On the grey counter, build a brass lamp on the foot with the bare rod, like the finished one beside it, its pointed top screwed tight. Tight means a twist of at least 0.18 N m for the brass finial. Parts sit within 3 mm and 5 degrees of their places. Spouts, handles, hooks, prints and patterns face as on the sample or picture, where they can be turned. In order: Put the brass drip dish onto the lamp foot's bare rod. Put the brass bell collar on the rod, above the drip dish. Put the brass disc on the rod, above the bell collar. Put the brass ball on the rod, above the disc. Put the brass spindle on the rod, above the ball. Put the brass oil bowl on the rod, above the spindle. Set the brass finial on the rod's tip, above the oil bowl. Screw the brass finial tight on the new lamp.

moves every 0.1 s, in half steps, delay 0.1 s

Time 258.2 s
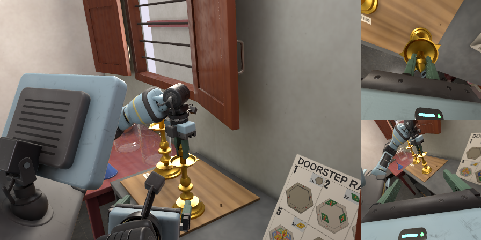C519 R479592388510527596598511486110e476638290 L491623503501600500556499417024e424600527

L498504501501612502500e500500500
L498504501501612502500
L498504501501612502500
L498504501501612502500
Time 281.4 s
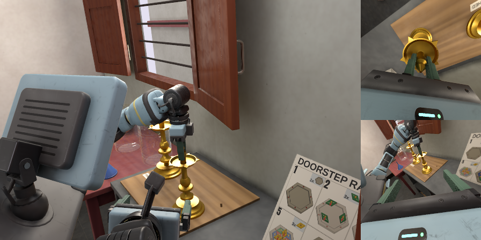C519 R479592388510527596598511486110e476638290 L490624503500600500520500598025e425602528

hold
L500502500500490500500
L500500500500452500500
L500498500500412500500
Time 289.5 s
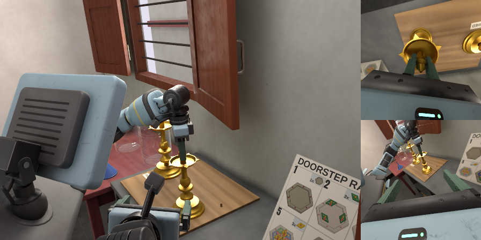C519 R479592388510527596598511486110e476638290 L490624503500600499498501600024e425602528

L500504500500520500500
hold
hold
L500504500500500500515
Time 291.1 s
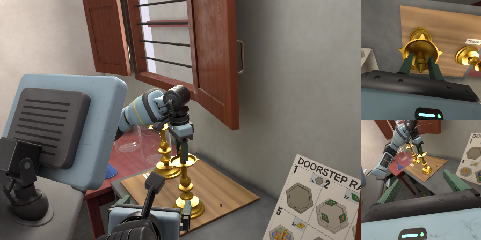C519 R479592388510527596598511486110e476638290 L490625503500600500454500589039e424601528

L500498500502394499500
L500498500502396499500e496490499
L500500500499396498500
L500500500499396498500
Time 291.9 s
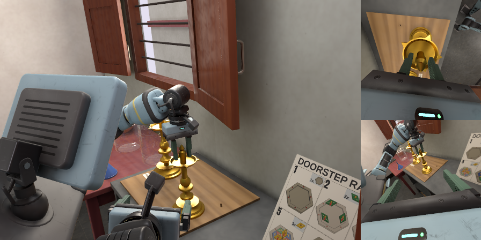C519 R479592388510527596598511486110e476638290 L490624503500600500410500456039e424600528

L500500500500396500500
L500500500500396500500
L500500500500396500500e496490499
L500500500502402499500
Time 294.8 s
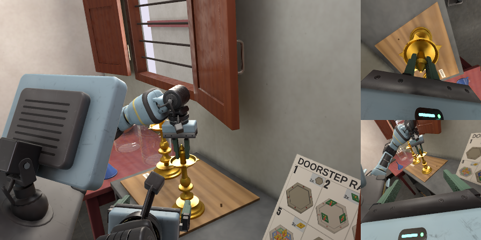C519 R479592388510527596598511486110e476638290 L491625503501600500404501527024e424600528

hold
L498504501501502502500
hold
L498504501501506502500
L498504501501528502500
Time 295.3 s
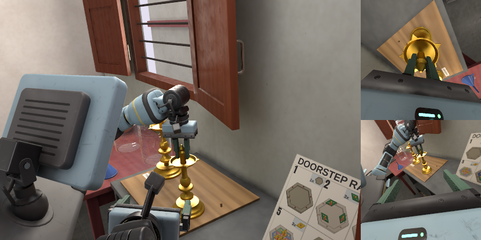C519 R479592388510527596598511486110e476638290 L491625503501600500405501532024e424600528

L500504500501550502500
L498504501501562502500
L498504501501560502500
L498504501501540502500e498498501
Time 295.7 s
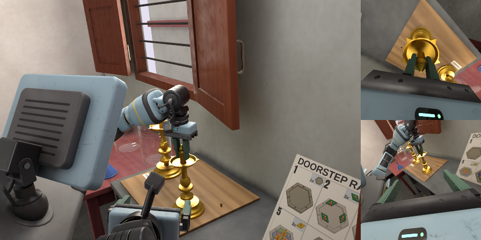C519 R479592388510527596598511486110e476638290 L491625503501600500422501562024e424601528

hold
hold
hold
L498504501501504502531
hold
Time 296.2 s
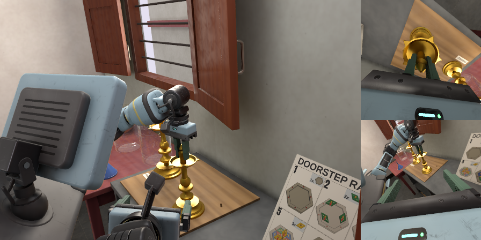C519 R479592388510527596598511486110e476638290 L491625503501600500429501570024e424601528

hold
hold
hold
hold
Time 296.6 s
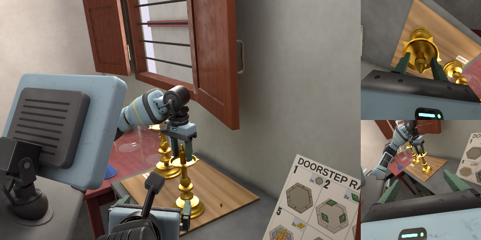C519 R479592388510527596598511486110e476638290 L490625503500600500430500571055e424601528

L500494500
L500484500
L502468499
L502448499e509474489
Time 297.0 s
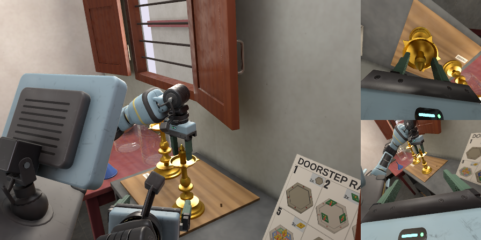C519 R479592388510527596598511486110e476638290 L490623503500600500430500571055e425600528

L500442494499500498500e504460486
L502450485503500495500e502464487
L506468471505500490500e505478490
L510482453508500485500e506486492
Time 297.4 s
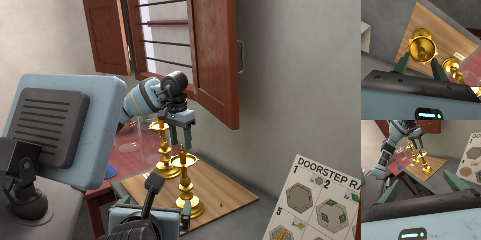C519 R479592388510527596598511486110e476638290 L491612501503600501430501571055e426594525

L514492433510500478500e506488492
L516496417512500473500e511486488
L517496413514500471500e516484484
L514498418512500473500e519482481
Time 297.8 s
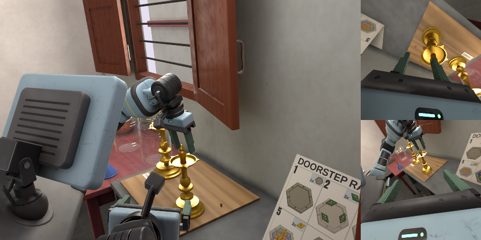C519 R479592388510527596598511486110e476638290 L494610486520598510430507571055e428590523

L511498436510500478500
L508498458506500486500
L505498477502500493500
hold
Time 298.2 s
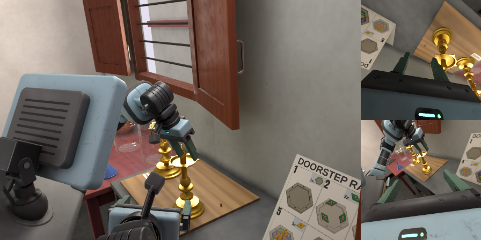C519 R479592388510527596599511486110e476638290 L496610474533593516431512572055e431587519

hold
hold
hold
hold
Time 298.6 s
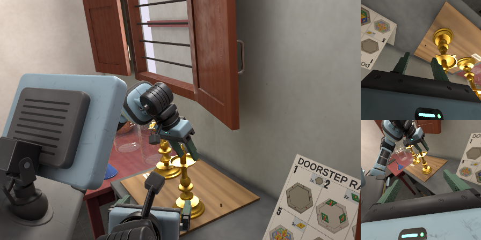C519 R479592388510527596598511486110e476638290 L496609473533593516431512572055e432587519

hold
hold
hold
hold
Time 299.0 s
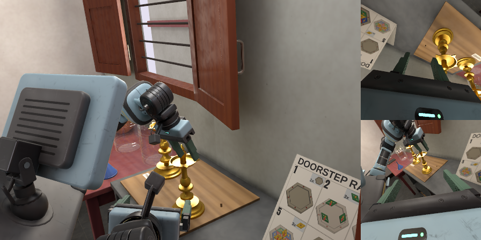C519 R479592388510527596598511486110e476638290 L496609473533593516432512572055e432587519

done
